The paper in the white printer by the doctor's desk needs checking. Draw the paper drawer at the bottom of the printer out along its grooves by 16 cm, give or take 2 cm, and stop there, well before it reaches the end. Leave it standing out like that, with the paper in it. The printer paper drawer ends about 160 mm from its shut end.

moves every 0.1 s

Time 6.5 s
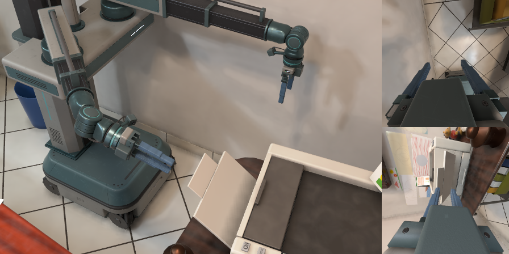C545 R490715426589530464473596511027e424694472 L590759550500600501452500412080e567694562

R499522501e501521500 L499526500e500521500
R500522501e501521500 L500526500e500521500
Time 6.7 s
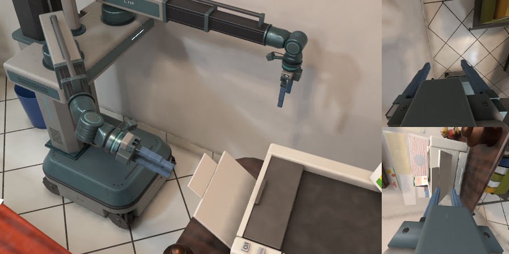C545 R490720426589530464473596511027e424699472 L590764550500600500452500412080e567699562

R500522501e501521500 L500526501e500521500
R499522501e501521500 L499526501e500521500
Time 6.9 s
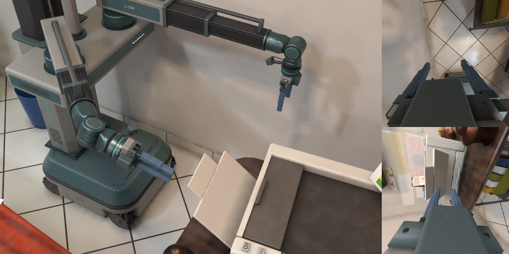C545 R490723426589529464473596511027e424704472 L590767550500600500452500412080e567704562

R499524501e500521500 L499527501e500521500
R499523501e501521500 L500526500e500521500
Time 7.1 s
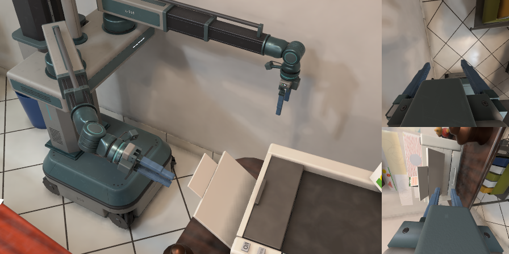C545 R490730426588530464472595511027e424709472 L590774550500600500452500412080e567709562

R500523501e501521500 L500527501e500521500
R499521500e500521500 L499526501e500521500
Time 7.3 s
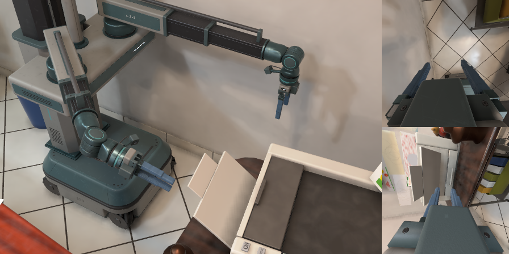C545 R490735426589530464472595511027e424714472 L590779550500600501452500412080e567714562

R499523500e501521500 L499527501e500521500
R499522501e501521500 L500526500e500521500
